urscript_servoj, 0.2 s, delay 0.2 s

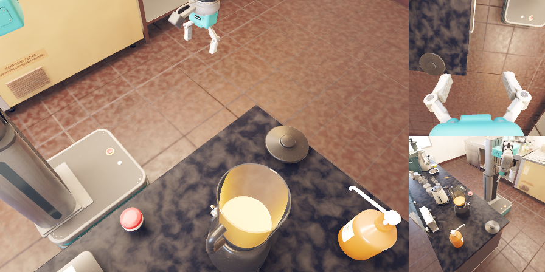R joints 52 90 71 -8 -94 -62, 411 -512 376, -16 -3 -99, -17 99 0, 70. Torso joints 949. Camera -2 -988 890, 38 42 -83, 74 -67 0
servoj([0.9129, 0.090, 0.071, -0.1453, -1.6470, -1.0842])
rq_move(1)
set_torso([0.949])

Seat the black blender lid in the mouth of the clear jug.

servoj([0.8597, 0.118, 0.099, -0.3494, -1.6844, -1.2684])
set_torso([0.948])
